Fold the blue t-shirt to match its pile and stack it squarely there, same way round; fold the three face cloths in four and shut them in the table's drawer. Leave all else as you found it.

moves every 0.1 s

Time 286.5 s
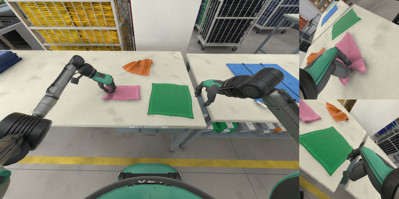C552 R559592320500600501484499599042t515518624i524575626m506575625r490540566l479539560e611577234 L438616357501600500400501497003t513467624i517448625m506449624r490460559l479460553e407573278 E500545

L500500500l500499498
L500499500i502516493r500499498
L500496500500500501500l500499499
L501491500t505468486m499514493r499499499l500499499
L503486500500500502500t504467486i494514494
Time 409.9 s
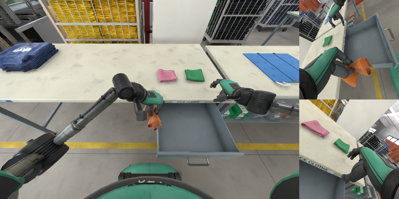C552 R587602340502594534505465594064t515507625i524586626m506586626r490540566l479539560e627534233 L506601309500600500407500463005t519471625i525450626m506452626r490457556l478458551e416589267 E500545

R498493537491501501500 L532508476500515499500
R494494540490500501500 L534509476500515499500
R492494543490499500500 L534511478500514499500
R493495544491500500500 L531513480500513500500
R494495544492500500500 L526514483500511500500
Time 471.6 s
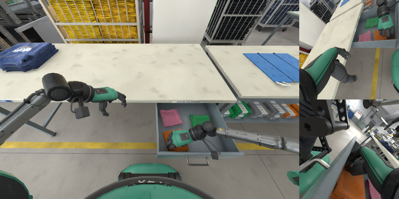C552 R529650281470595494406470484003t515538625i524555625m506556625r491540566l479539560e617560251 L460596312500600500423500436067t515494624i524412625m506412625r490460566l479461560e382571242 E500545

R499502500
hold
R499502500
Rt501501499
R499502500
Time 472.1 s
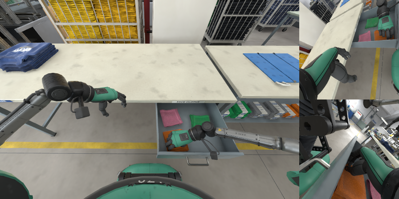C552 R529651281470595494406470484002t515538624i524555625m506556625r491540566l479539560e617560251 L460596312500600500423500436067t515494624i524412625m506412625r490460566l479461560e382571242 E500545

hold
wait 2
Rt500499501
R499501500
R498501500500501500500
R497502500500502500500t500498501
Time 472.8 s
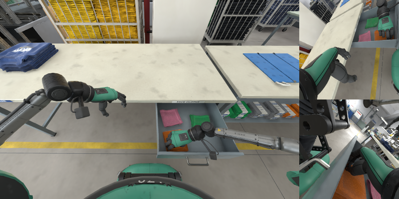C552 R528651281470595495406470485001t515539624i524555625m506556625r491540566l479539560e616561252 L460596312500600500423500436067t515494624i524412625m506412625r490460566l479461560e382571242 E500545

R496501501500503500500
R494501501500503500500
R493500501500503500500
R493500501500504500500
R493500501500504501500t499498500
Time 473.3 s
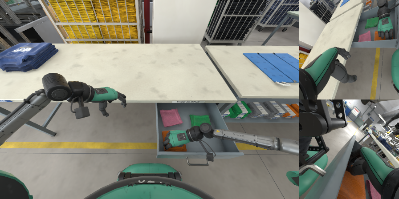C552 R525651282470595497405470491002t515538625i524555625m506556625r491540566l479539560e616561252 L460596312500600500423500436067t515494624i524412625m506412625r490460566l479461560e382571242 E500545

R492500500500504501500t499498500
R492500500500504500500
R493500501500504500500
R493500502500504500500
R492500501500505501500
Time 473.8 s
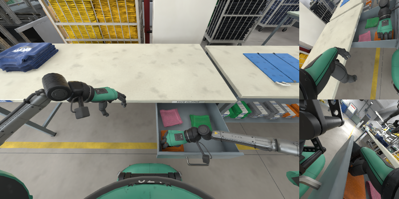C552 R522651283470595499405470497003t515537624i524555625m506556625r491540566l479539560e616562252 L460596312500600500423500436067t515494624i524412625m506412625r490460566l479461560e382571242 E500545

R492499501501504501500
R493499501500504500500
R494500501500503500500
R494500501500503500500m500501501
R494500501
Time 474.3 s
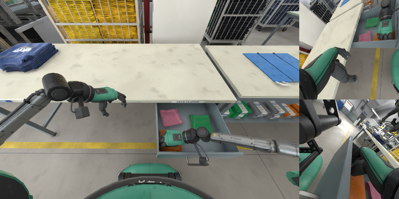C552 R519651283469595501405469503001t515537624i524555625m506552624r491540566l479539560e615562253 L460596312500600500423500436067t515494624i524412625m506412625r490460566l479461560e382571242 E500545

Rt501500500m500505502
Rm500506502
Rt500501500m500508502
R496501501500501499500m500509502
Rm500510503
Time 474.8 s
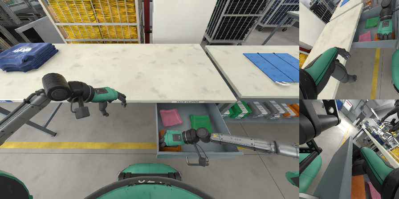C552 R519651283468595502405468504000t515538624i524555625m506551623r491540566l479539560e615563252 L460596312500600500423500436067t515494624i524412625m506412625r490460566l479461560e382571242 E500545

Rm500511503
R499500500500500500500m500511503
R499498501500500499500m500512503
R497495502499499498500t501500500m500511503
R497490502
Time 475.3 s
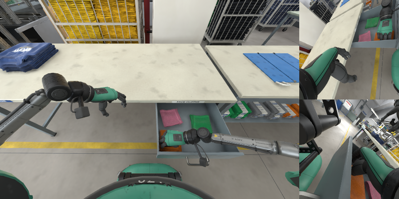C552 R520650283469595502405469504001t515539624i524555625m506555625r491540566l479539560e616562252 L460596312500600500423500436067t515494624i524412625m506412625r490460566l479461560e382571242 E500545

R499484503499499498500
R502481503
R505478503500499500500m501508502
R509479504
R513482506500500501500t499500500m501501500
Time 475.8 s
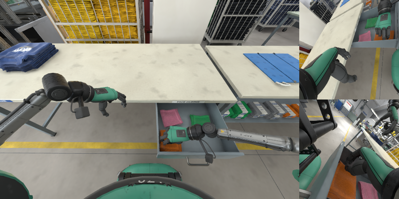C552 R523640285469595501405469503006t516538624i524555625m507564627r491540566l479539560e619556251 L460596312500600500423500436067t515494624i524412625m506412625r490460566l479461560e382571242 E500545

R516486508500501502500m500494498
R519489510500501503500m499492498
R520491511500501503500
R520493511500502502500
R520495511500502502500
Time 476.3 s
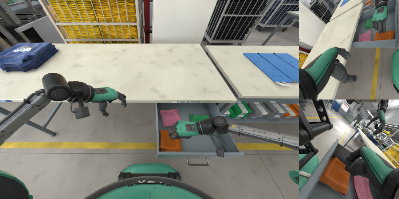C552 R532635290465594502407465506002t515538624i524555625m506556625r491540566l479539560e622552245 L460596312500600500423500436067t515494624i524412625m506412625r490460566l479461560e382571242 E500545

R520495511500502503500
R520496511500503503500
R521497511500503502500
R521499510500502502500
R522500510500502503500
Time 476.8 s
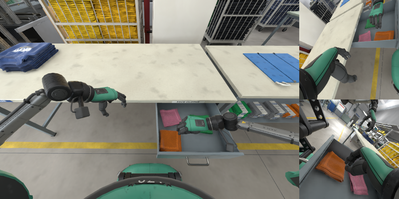C552 R543634296460592504409460510002t515538624i524555625m506556625r491540566l479539560e623549242 L460596312500600500423500436067t515494624i524412625m506412625r490460566l479461560e382571242 E500545

R521501510500503503500
R521501510501503503500
R521503509501502503500
R522503509500502503500
R520504508500502503500
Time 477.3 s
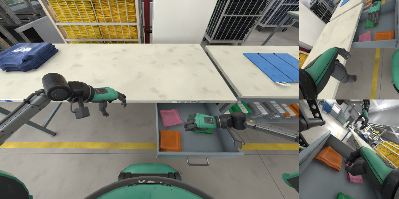C552 R553635301455589506412455513002t515538624i524555625m506556625r491540566l479539560e624549241 L460596312500600500423500436067t515494624i524412625m506412625r490460566l479461560e382571242 E500545

R518504507500502502500
R514504505501502502500
R510502504
R505502502500501501500
R502501501
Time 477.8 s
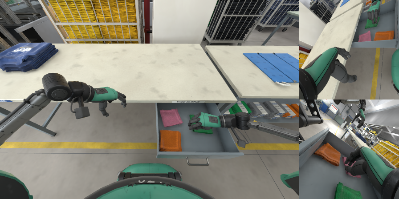C552 R559636303453588508414452516002t515538624i524555625m506556625r491540566l479539560e623550241 L460596312500600500423500436067t515494624i524412625m506412625r490460566l479461560e382571242 E500545

hold
hold
R497499499500499499500
R494499499500498498500
R489499498500498496500
R486499497499498495500
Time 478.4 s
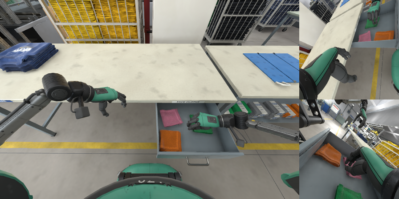C552 R557636302455589507412455514002t515538624i524555625m506556625r491540566l479539560e623550241 L460596312500600500423500436067t515494624i524412625m506412625r490460566l479461560e382571242 E500545

R483499496499497495500
R481499495499496494500
R480499495500496494500
R480498494500497494500
R480498494500497494500
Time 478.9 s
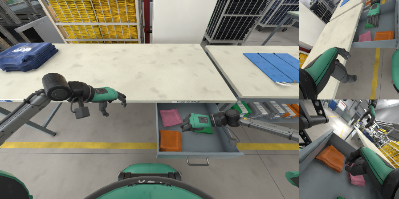C552 R548636300465593504407464509002t515538624i524555625m506556625r491540566l479539560e623550243 L460596312500600500423500436067t515494624i524412625m506412625r490460566l479461560e382571242 E500545

R480499494499497493500
R480499495500497493500
R479500494500497494500
R480501493500497494500
R480502493499498494500
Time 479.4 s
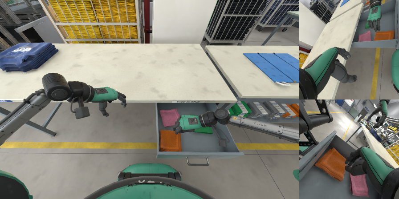C552 R538637297476597501403476504002t515538624i524555625m506556625r491540566l479539560e621551248 L460596312500600500423500436067t515494624i524412625m506412625r490460566l479461560e382571242 E500545

R481503494500498494500
R481505494500498495500
R482508494500498495500e493503516
R483510494500498495500
R487513495500499495500
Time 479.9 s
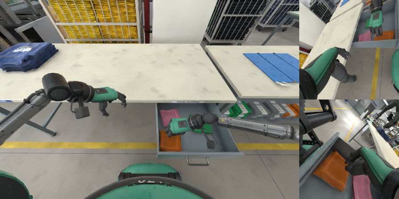C552 R529640294486599500401486501002t515538624i524555625m506556625r491540566l479539560e618553255 L460596312500600500423500436067t515494624i524412625m506412625r490460566l479461560e382571242 E500545

R492516496500500496500
R496516498
R498515499500500499500
R500512500500500499500
R500508500
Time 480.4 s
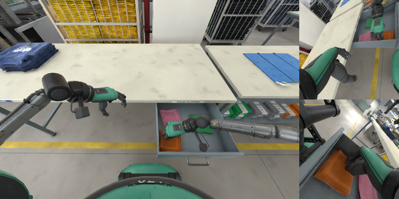C552 R527648293490599500401490501002t515538624i524555625m506556625r491540566l479539560e615557259 L460596312500600500423500436067t515494624i524412625m506412625r490460566l479461560e382571242 E500545

hold
hold
hold
R500500500
R500501500
R500502500
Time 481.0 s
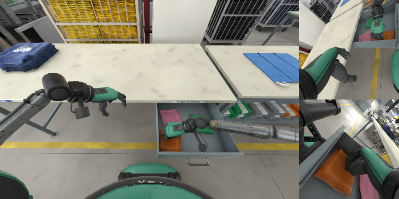C552 R527649293490600500400490501002t515538624i524555625m506556625r491540566l479539560e615557259 L460596312500600500423500436067t515494624i524412625m506412625r490460566l479461560e382571242 E500545

R500502500
R499502500
hold
R500502500
hold
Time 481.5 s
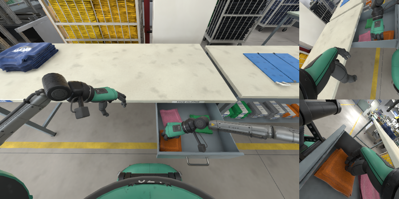C552 R527650293490600500400490500002t515538624i524555625m506556625r491540566l479539560e614558259 L460596312500600500423500436067t515494624i524412625m506412625r490460566l479461560e382571242 E500545

R500502500
hold
R500502500
R500502500
hold
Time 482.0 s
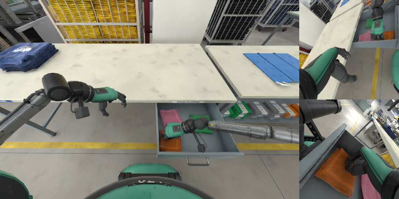C552 R527651293490600500401490500002t515538624i524555625m506556625r491540566l479539560e614559259 L460596312500600500423500436067t515494624i524412625m506412625r490460566l479461560e382571242 E500545

hold
Rt501500500
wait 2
Rt500499500
R499501501
R499502503
R498502506
R499502508
R498501509
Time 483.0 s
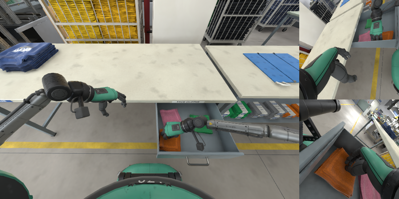C552 R526652295490599500401490501002t515538624i524555625m506556625r491540566l479539560e613560261 L460596312500600500423500436067t515494624i524412625m506412625r490460566l479461560e382571242 E500545

R498501509m501500500
R498501509i500501501
R499501509
R498501509
R498501510
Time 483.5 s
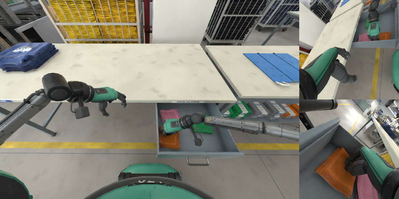C552 R525652300490599500401490500002t516538624i524556626m507556625r491540566l479539560e611561263 L460596312500600500423500436067t515494624i524412625m506412625r490460566l479461560e382571242 E500545

R498501510
R499501509t499499501
R499501508
R499501506m499499500
R499502505i500500499
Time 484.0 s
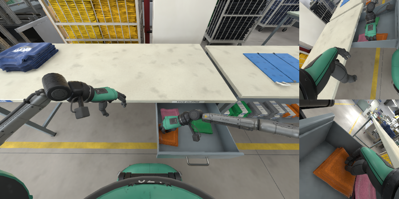C552 R524652304490599500401490500002t516539625i524556626m507556625r491540566l479539560e609561265 L460596312500600500423500436067t515494624i524412625m506412625r490460566l479461560e382571242 E500545

Rt498498500
hold
hold
hold
R500497500
R501493500500500501500m500501500
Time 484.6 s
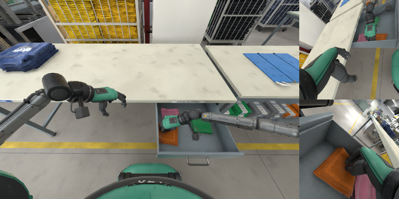C552 R524651305490600500400490500002t515538624i524556625m506555625r491540566l479539560e609561265 L460596312500600500423500436067t515494624i524412625m506412625r490460566l479461560e382571242 E500545

R502488500i500500501
R503484500500500502500
R506480501500500504500t501501500
R510479501500501505500
R515480501500503506500
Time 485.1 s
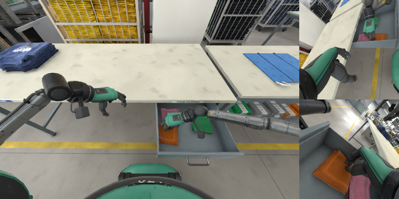C552 R527643305485599500401485501003t514537625i524556626m506556625r491540566l479539560e613558261 L460596312500600500423500436067t515494624i524412625m506412625r490460566l479461560e382571242 E500545

R519483502500504507500
R523487503500504507500
R524490504500504508500
R525494504500504508500
R526497503500504508500
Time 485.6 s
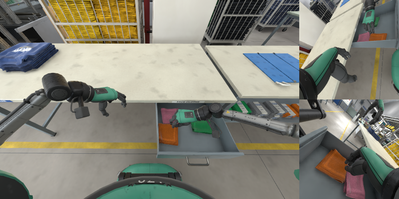C552 R537637306472596502404472508003t515538625i524556626m506556625r491540566l479539560e619555251 L460596312500600500423500436067t515494624i524412625m506412625r490460566l479461560e382571242 E500545

R527498503501504507500
R527499503501504507500
R526499503501503507500
R525499504501503507500
R523500504501503506500
